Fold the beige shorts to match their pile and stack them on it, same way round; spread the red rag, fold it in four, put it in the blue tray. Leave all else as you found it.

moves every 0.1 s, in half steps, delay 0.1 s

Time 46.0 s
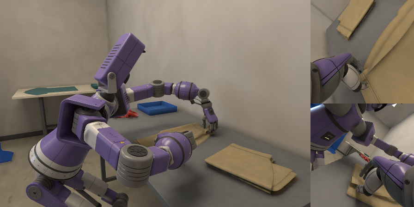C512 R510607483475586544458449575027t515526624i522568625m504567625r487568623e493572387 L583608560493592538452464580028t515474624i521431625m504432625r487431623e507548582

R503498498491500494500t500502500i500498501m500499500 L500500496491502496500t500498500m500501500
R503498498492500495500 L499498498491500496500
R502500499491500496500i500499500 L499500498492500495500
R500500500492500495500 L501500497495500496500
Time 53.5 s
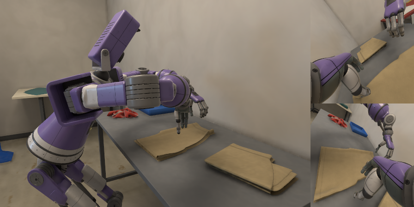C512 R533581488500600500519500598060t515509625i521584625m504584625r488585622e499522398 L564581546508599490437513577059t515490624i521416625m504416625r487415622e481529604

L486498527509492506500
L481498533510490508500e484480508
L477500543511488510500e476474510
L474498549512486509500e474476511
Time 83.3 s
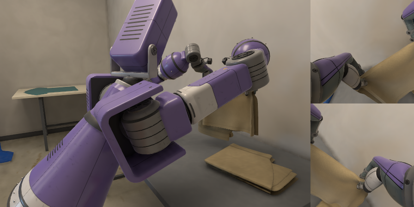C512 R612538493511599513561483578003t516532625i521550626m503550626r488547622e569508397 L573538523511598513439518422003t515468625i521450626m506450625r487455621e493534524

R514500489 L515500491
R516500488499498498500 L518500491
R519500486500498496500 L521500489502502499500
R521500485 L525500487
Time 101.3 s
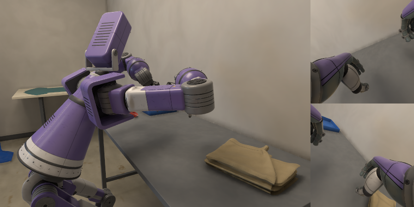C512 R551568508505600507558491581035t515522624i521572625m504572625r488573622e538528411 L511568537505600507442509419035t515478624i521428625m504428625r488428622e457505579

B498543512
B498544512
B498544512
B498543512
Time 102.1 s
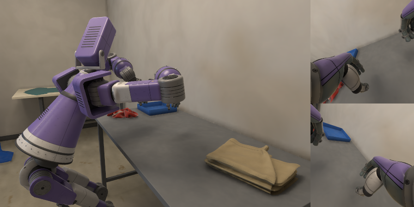C512 R527568545504600507552491585035t515522624i521572625m504572625r488573622e520528448 L485568571505600508447509415035t515478624i521428625m504428625r488428622e428505610

B498541512
B498541512
B499540511
B499540511
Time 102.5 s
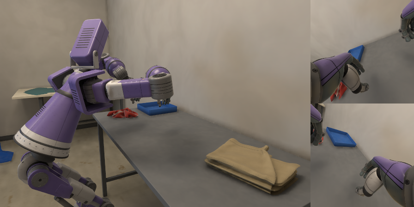C512 R512568565504600508549491587035t515522624i521572625m504572625r488573622e511528465 L469568589505600508451509413035t515478624i521428625m504428625r488428622e413505624

B499539511
B498539511
B498538511
B498536510
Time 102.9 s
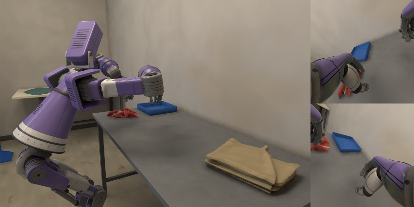C512 R501568579504600508546491588035t515522624i521572625m504572625r488573622e501528482 L457568602504600508453509412035t515478624i521428625m504428625r488428622e398505637

B499536510
B499535510
B499534510
B499532509
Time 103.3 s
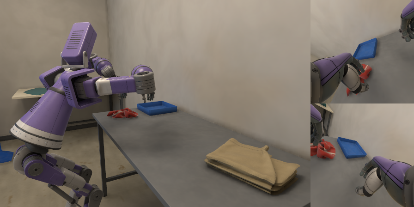C512 R489568594504600508544491589035t515522624i521572625m504572625r488573622e492528496 L444568615504600508456509411035t515478624i521428625m504428625r488428622e384505648

B499532509
B499530509
B499529508
B499527508
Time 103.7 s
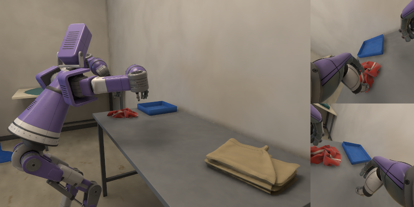C512 R476568608503600508541491591035t515522624i521572625m504572625r488573622e483528509 L431568628504600508459509409035t515478624i521428625m504428625r488428622e372505658

B499525507
B499524507
B499523506
B499522506
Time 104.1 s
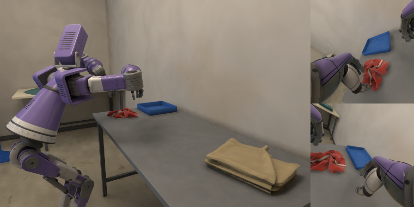C512 R467568618503600508539491592035t515522624i521572625m504572625r488573622e476528519 L421568637504600508461509409035t515478624i521428625m504428625r488428622e361505665

B499520506
B499518505
B500516505
B500515504
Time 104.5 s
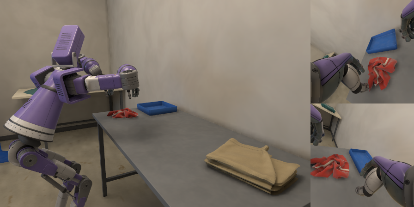C512 R459568625503600508538491592035t515522624i521572625m504572625r488573622e470528526 L413568644504600508462509408035t515478624i521428625m504428625r488428622e353505671

B500513504
B499511503
B499509503
B500508502
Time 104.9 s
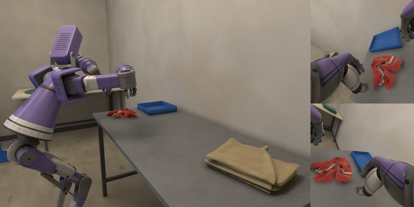C512 R455568630503600508537491593035t515522624i521572625m504572625r488573622e467528531 L408568648504600508463509407035t515478624i521428625m504428625r488428622e347505675

B500506502
B500504501
hold
hold
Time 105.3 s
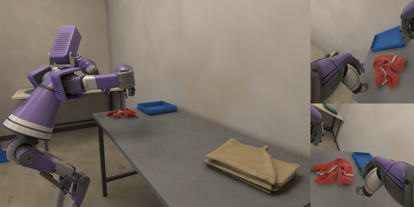C512 R452568633503600508536491593035t515522624i521572625m504572625r488573622e465528534 L405568651504600508464509407035t515478624i521428625m504428625r488428622e345505677

hold
hold
hold
R500500512500496500500t500496500i500503500m500503500r500503500 L501504502500498500500t500503500i500497500m500497500r500497500
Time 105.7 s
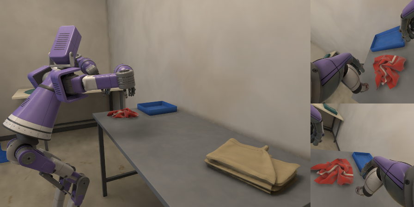C512 R452568633503600508536491593035t515522624i521572625m504572625r488573622e465528534 L406568650504600508464509407035t515478624i521428625m504428625r488428622e345505677

R501502525500492500500t500495500i500505500m500505500r500505500 L500508504t500505500i500495500m500495500r500495500
R503504536498488501500i500504500 L501512506498496501500i500496500
R502506541497488499500 L501514506498494501500
R501506544497486499500 L501516506498494501500
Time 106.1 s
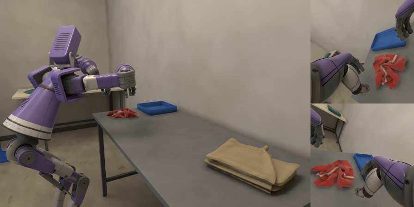C512 R452568638502600507530492595044t515517624i521576625m504577625r488577622e465528538 L406570651503600508466508406044t515483624i521423625m504424625r488423622e345506677

R502508548497484499500 L500518507497494499500
R502510553498482501500 L501520509497492499500
R500512557498482501500 L501522509498492501500
R499514559497480499500 L502522511498492501500
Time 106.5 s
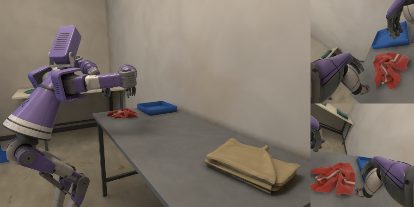C512 R452570647501600506520494598045t515517624i521577625m504577625r488577622e466528547 L406573652503600506470507405045t515483624i521423625m504423625r488423622e346509678

R499516559497480499500 L502522511497492499500
R496520561497478499500e491504562 L502524511497490499500
R495522560497478499500e489504561 L502526511498490501500
R495522560497478499500 L502526511498492501500
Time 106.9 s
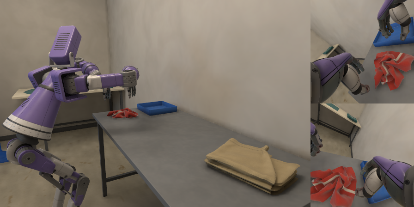C512 R452574659500600503506497600045t515517624i521577625m504577625r488577622e464529560 L406578655502600505476505403045t515483624i521423625m504423625r488423622e347512678

R492524559498478501500 L502524511498492501500
R491526557498478501500 L502524511497490499500
R490524556497480499500 L502524511497490499500
R488526552499480498500 L502524511498490501500
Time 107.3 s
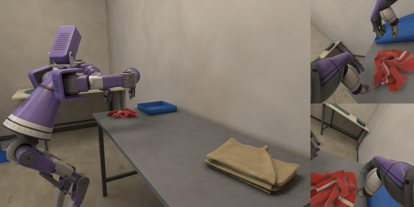C512 R450579673500600500487500599045t515517624i521577625m504577625r488577622e461532573 L407584657501600503483503401045t515483624i521423625m504423625r488423622e348515679

R487526551500482500500 L502524511498492501500e506506499
R487530548500484500500 L501524509498492501500e506506499
R487532543500486500500 L501520509497492499500e503510501
R488530541502486499500 L501520509497492499500e500518504
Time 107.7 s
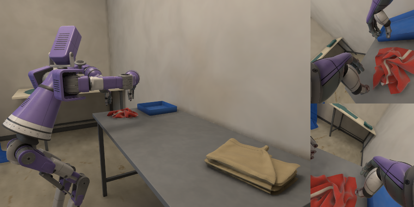C512 R448584682500600499476500597045t515517624i521577625m504577625r488577622e455537585 L407588659500600502489502401045t515483624i521423625m504423625r488423622e350518679

R487530536502488499500 L501518509498492501500e500514504
R488530533502488499500 L501516509500494500500
R490528530500490500500 L501516506500496500500
R491524524500492500500 L501514506498496501500
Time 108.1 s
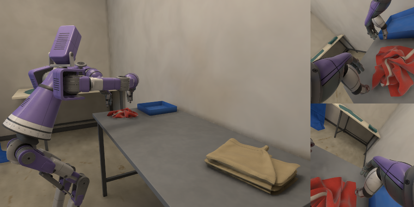C512 R445591691500600500466500594045t515517624i521577625m504577625r488577622e449541595 L407593661500600501494501400045t515483624i521423625m504423625r488423622e350521679

R493518519500494500500 L500510504498496501500
R495510510502496499500
R498504504 L500502500
hold
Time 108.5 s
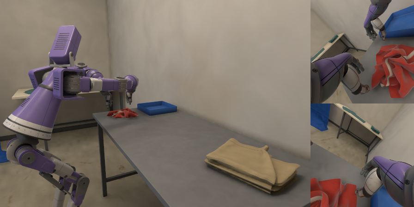C512 R444594694500600500462500593045t515517624i521577625m504577625r488577622e444544600 L407594661499600500497500400045t515483624i521423625m504423625r488423622e350522679

hold
R501504502 L500506500
R501510502 L500512500
R498518501 L500518500
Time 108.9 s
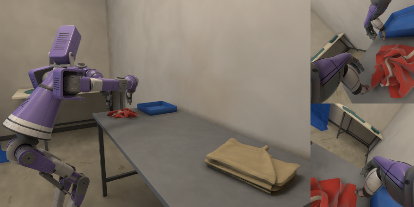C512 R444595694500600500462500593045t515517624i521577625m504577625r488577622e444544600 L407595661500600500497500400045t515483624i521423625m504423625r488423622e350522679

R498522501 L503522501
R500524500 L503526501
R501526502 L501528502
R501528502498500501500 L500528500499498498500
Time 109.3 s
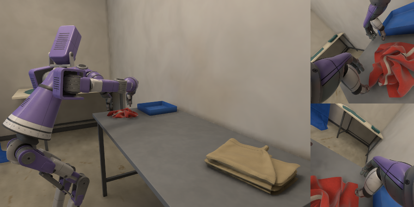C512 R444600694500600500462500593045t515517624i521577625m504577625r488577622e443546600 L408600662499600500497500400045t515483624i521423625m504423625r488423622e351525679

R498528501 L500530500e504516500
R500528500 L500530500e506512499
R501528502 L501528502
R501524502 L501526502
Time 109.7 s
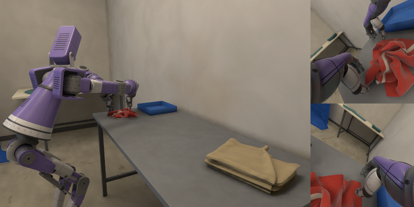C512 R444605694499600500462500593045t515517624i521577625m504577625r488577622e441549602 L408606662500600499497499400045t515483624i521423625m504423625r488423622e353529679

R498522501 L501524502
R500520500 L500520500
R501516502 L502514499
L500508500
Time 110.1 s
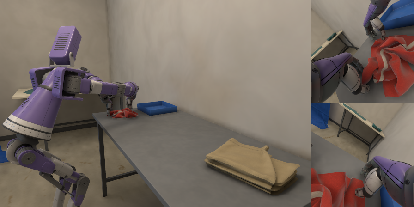C512 R444610695499600500462500593045t515517624i521577625m504577625r488577622e440552602 L408611662500600499497499400045t515483624i521423625m504423625r488423622e353532679

L500504500
hold
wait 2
R500502500
R500504500
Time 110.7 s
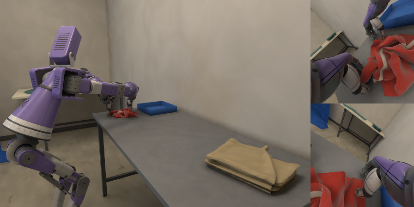C512 R444611695500600500462500593045t515517624i521577625m504577625r488577622e439553603 L408612662500600499497499400045t515483624i521423625m504423625r488423622e354533679

R499506498
R499506498
R500508500
hold
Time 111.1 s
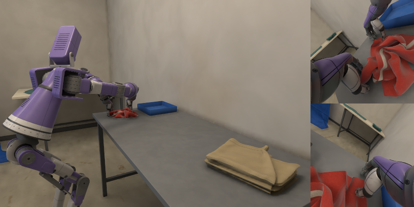C512 R444612695500600500462500593045t515517624i521577625m504577625r488577622e439553603 L408612662500600499497499400045t515483624i521423625m504423625r488423622e354533679

R498506501
R500506500
R500506500
R502508499
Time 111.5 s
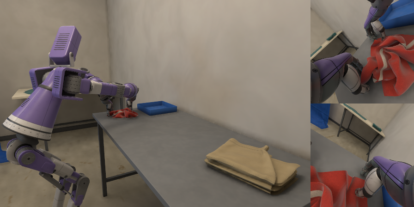C512 R444613695499600500462500593045t515517624i521577625m504577625r488577622e438554603 L408612662500600499497499400045t515483624i521423625m504423625r488423622e354533679

hold
R502506499
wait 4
Ri499501500
hold
Rt500500501
hold
Rt500503500i500498500m500498500r500497500 Lt500497500i500502500m500503500r500503500
Rt500505500i501495500m500496500r500495500 Lt500495500i500505500m500505500r500505500
Rt500506499r500495500 Lm500505500r500505500
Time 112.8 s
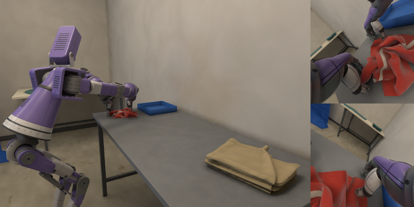C512 R444612695500600499462500593045t515517625i520577625m504577625r488577622e438554603 L408611662500600499497499400044t515483624i521424625m504424625r488423622e354533679

Rt500505500i500495500m500496500r500495500 Lt500496500i500505500m500505500r500505500
R500506500t500505500i500495500m500496500r500495500 Lt500497500i500504500m500505500r500505500
R500504500t500504500m500496500r500495500 Lt500497500i500504500m500505500r500505500
Rt500505500i500495500m500496500r500495500 Lt500497500i500504500m500505500r500505500
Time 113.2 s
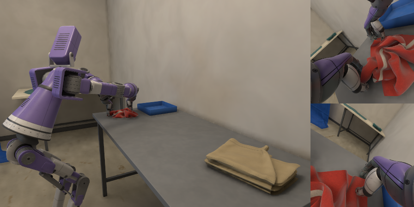C512 R444613695500600499462500593037t515520624i521572625m504572625r488571622e438554603 L408612662500600499497499400034t515478624i521429625m504430625r488429622e354533679

Rt500505500i500495500m500496500r500495500 Lt500497500i500504500m500505500r500505500
Rt500505500i500495500m500496500r500495500 Lt500497500i500504500m500505500r500505500
Rt500505500i500495500m500496500r500495500 Lt500497500i500504500m500505500r500505500
Rt500506500i500495500m500496501r500495500 Lt500496500i500505500m500505500r500505500
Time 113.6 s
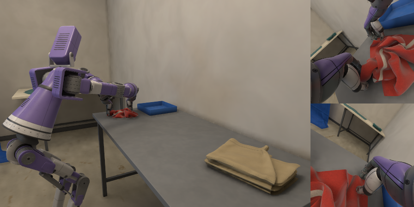C512 R444612695500600499462500593026t515524625i521565625m504567625r488564622e438553603 L408611662500600499497499400024t515474624i521435625m504437625r488436622e354533679

R502506499t500506500i500495500m500496501r500495500 Li500505500m500505500r500505500
Rt500506500i500495500m500495500r500495500 Lt500496500i500505500m500505500r500506500
Rt500506500i500495500m500494500r500495500 Lt500496500i500505500m500505500r500506500
R500506500t500506500i500495500m500494500r500495500 Lt499496500i500505500m500506500r500506500
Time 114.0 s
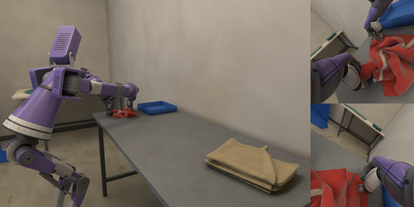C512 R444612695500600500462500593015t515530625i521559625m504562626r488558622e438554603 L408611662500600499497499400014t516470624i521440625m504443626r488442622e354533679

Rt500507500i500495500m500495500r500495500 Lt499496500i500505500m500506500r500506500
Rt501507500i500494500m500494500r500495500 Lt500496500i500505500m500506500r500506500
Rt501507499i500494499m500494499r500494500 Lt500496500i500505500m500506500r500505499
Rt501507499i500494498m500494499r500495500 L500502500t500495500i500506499
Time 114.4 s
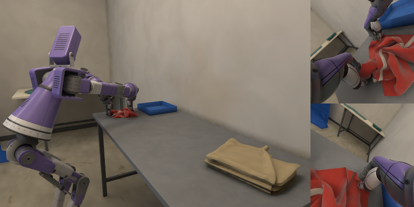C512 R444612695500600500462500593004t514535625i521554626m504556626r488553622e438553603 L408611662500600499497499400004t515466624i521445626m504449626r488449622e354533679

R500504500t501505499i500495498m500494499 L500504500t500495500i500506498
Rt501504499m500494499 L500506500t500495500r500501500
R502506499t502513496i499494498m500496498 L501506502t500493500i500504499
Rt504529488i498486494m500492495 L501504502t501489497i499505499m501504498
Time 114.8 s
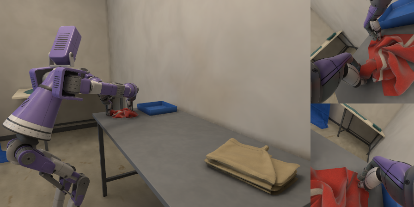C512 R443612695500600500462500593000t514536626i522551625m504551627r488547622e438553603 L408612662500600499497499400000t515464625i522450625m504452626r488453621e354533679

Rt506542478i497478489m501488492 L500504500t503473489i498515494m501508495
Rt507544475i497476487m501487492 L500506500t506460478i496524488m502512492
Lt506457475i495526486m502513492
Li493523488
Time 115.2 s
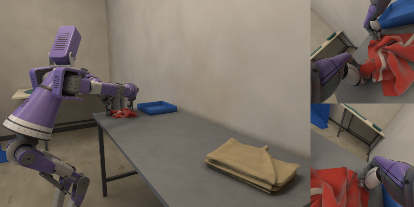C512 R444612695500600500462500593000t514538625i522550625m503552626r488547622e438554603 L408613662500600499497499400000t515461625i524451625m503453626r488453621e354534679

Li495525486
hold
Rt508541476
Li496526486
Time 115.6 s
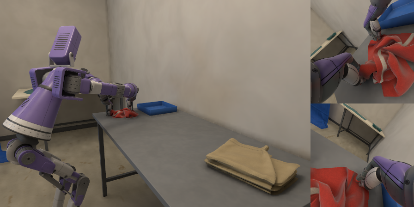C512 R444612695500600500462500593000t512541624i521549625m509554626r488547622e438554603 L408613662501600500497500400000t512458624i522450626m503453625r488453621e354534679

hold
R502506499 Lt508464478
hold
L500504500
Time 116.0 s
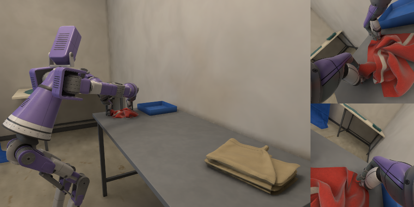C512 R443612695500600500462500593000t512541624i521549625m509555626r488547622e438554603 L408613662500600500497500400000t513456623i522449626m503453626r488453621e354533679

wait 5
R502506499
hold
hold
hold
R503494498 L500492500500504500500
R504482495 L499482498500506500500
R507470496499502498500 L497470499502506499500
